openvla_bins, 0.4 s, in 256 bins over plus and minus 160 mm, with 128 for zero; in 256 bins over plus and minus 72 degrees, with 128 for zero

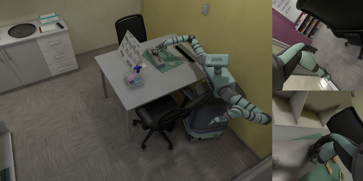R 225 -433 2187, -2 66 75, -86 -39 32, 40, tips 13 12 104, 21 64 105, 5 64 105. L 624 267 1464, -2 66 75, 99 -10 12, 81, tips 13 10 103, 18 -89 104, 3 -89 105. Base. Camera 1440, 2 -66 -75

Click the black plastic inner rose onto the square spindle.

128 129 128 128 128 128 78 129 132 127 128 127 128 128 127 128 128 128 128 128 128 128 255 128 128 128 128 128 128 128 128 128 128 128 128
